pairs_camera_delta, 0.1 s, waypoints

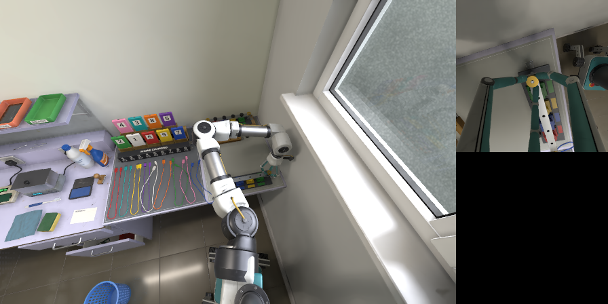R 246 121 1039, 0 55 84, -56 69 -46, 22, tips 0 -17 198, 19 4 199, -6 14 198. Base. Head -84 56. Camera 997, 0 -55 -83

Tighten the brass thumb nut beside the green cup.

position x=+3 y=+0 z=-3 rotation rx=+0.0 ry=+0.5 rz=+0.6 grip=+1 thumb thumb_x=+0 thumb_y=-1 thumb_z=+0 index index_x=-1 index_y=+2 index_z=+0 middle middle_x=-2 middle_y=-1 middle_z=+0 | base forward=+0 left=+0 turn_left=+0.0 | head pan=+0.9 tilt=+0.0
